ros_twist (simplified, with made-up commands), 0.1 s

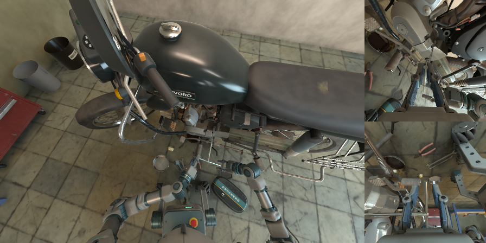R 398 -254 367, 16 48 -86, -96 29 -2, 34. L 450 -98 446, 76 -54 -37, 4 -52 85, 7. Base. Camera 389 -4 1231, 36 -1 -93, -4 -100 0

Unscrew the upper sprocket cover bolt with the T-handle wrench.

right_twist: {linear: {x: 0.022, y: 0.077, z: -0.144}, angular: {x: 0.00, y: 0.00, z: 0.00}}
right_gripper: {position: 0.034}
left_twist: {linear: {x: 0.000, y: 0.000, z: 0.000}, angular: {x: 0.00, y: 0.00, z: 0.00}}
left_gripper: {position: 0.000}
cmd_vel: {linear: {x: 0.000, y: 0.000}, angular: {z: 0.00}}
